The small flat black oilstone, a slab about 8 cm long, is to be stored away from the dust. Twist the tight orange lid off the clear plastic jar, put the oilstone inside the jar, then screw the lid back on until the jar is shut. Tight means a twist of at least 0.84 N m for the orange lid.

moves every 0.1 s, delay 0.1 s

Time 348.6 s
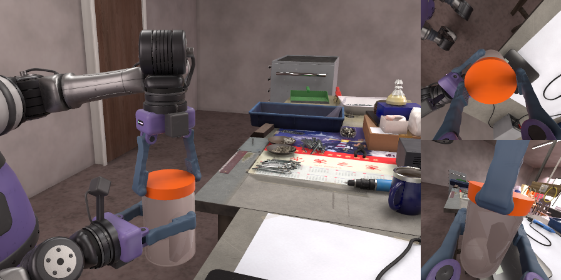C517 R482579402566500575575500434100e391581301 L482567404500600500582500558089e474530481

R471500468 L510501513500484500500
R471500467 L520503525500469500500
R475501471 L528505535499459500500
R479500476 L532506539500453500500e497503532
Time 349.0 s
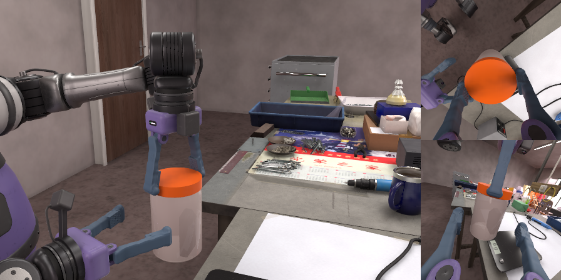C517 R471579390565500576576500435100e377575290 L488568411500600500558500581089e474531490

R484500482 L534506541500450500500e495499531
R488500487 L534506541501450499500
R494500493 L533506542501451500500
R498500498 L533507541500451500500
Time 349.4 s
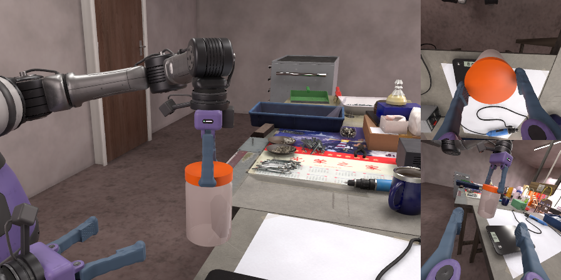C517 R464579382565500576576500435100e370571286 L503571429500600500487500599089e472532503

L533507541500450499500
L533506541501450499500e495500516
L533506541501450500500e495498513
L534506541500451500500
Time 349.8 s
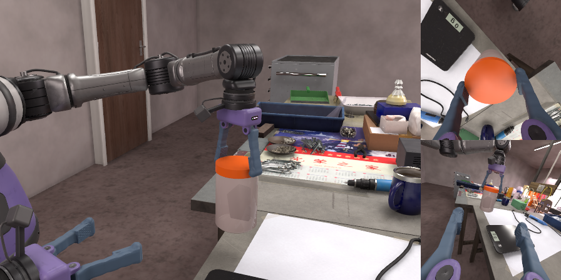C517 R464579382564500576576500436100e370571286 L518575447499600500422500562089e470533510

L534506541500451500500
L533507541501451500500
L531510539501453499500
L528515535501457499500e502504498
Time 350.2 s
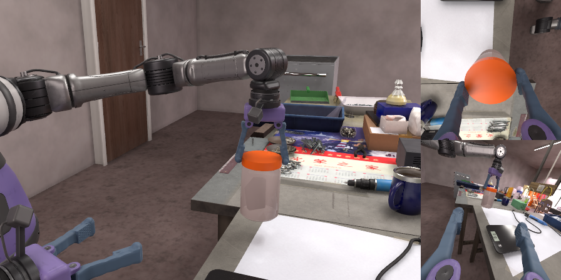C517 R464579382564500576576500436100e370571286 L533578466499600499400499492089e469536512

L519522524501470500500e502506497
L510526512501485500500e500508499
L504524504501495499500
L501518501
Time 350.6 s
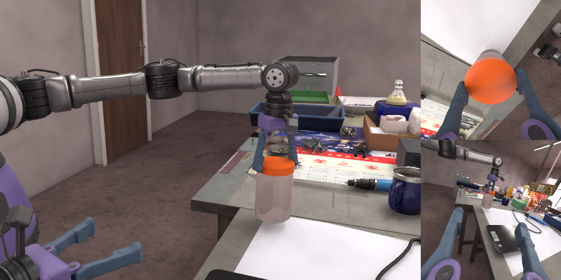C517 R464579382564500576576500436100e370571286 L541588475499600500411500455089e470539511

L499509499500500500500
L499502499500500500511
hold
hold
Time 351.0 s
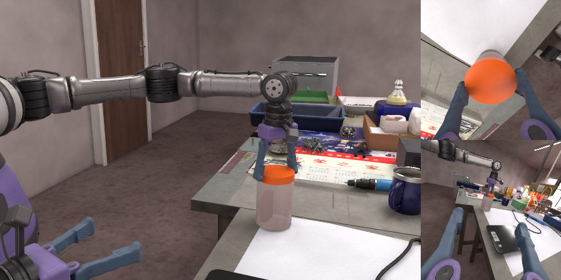C517 R464579382564500576576500436100e370571286 L541591475500600500411500454097e470540512

hold
hold
hold
L499482500
L496464500
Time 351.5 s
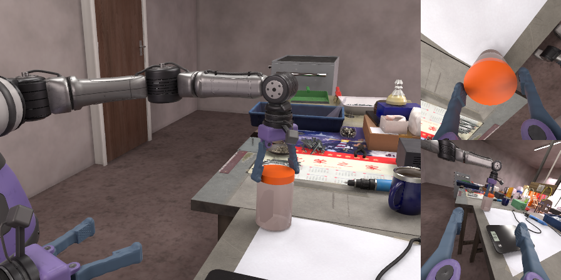C517 R464579382564500576576500436100e370571286 L541591475500600500411500455100e470539512

L483458500
L470464501
L467472503
L471481502e489492520
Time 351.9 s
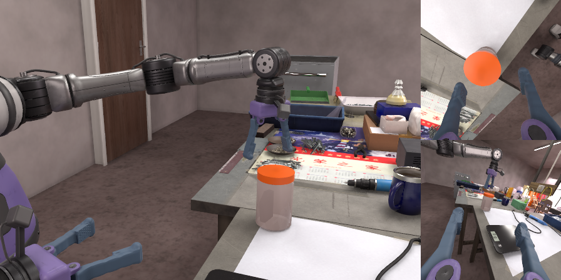C517 R464579382564500576576500436100e370571286 L532574475501600500411501455100e465534520

L483491500
hold
hold
hold
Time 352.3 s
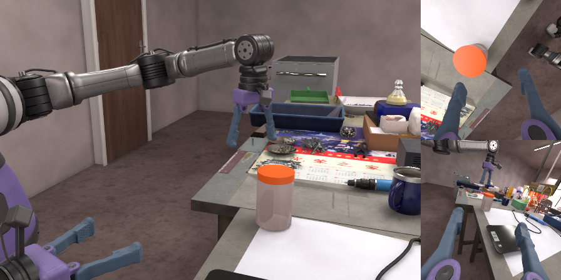C517 R464579382564500576576500436100e370571286 L526570475500600500411501455100e464533523

hold
L500500500
hold
hold
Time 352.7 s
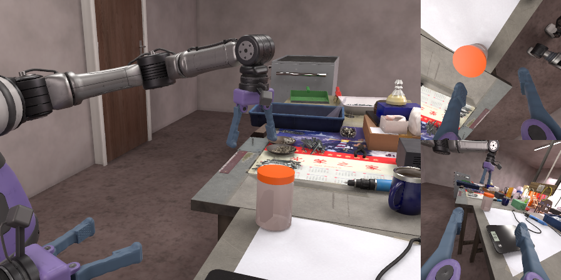C517 R464579382564500576576500436100e370571286 L526570475500600500411500455100e464533523

hold
hold
hold
hold
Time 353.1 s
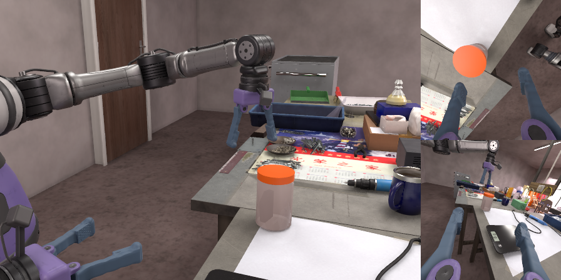C517 R464579382564500576576500436100e370571286 L526570475500600500411500455100e464533523

done
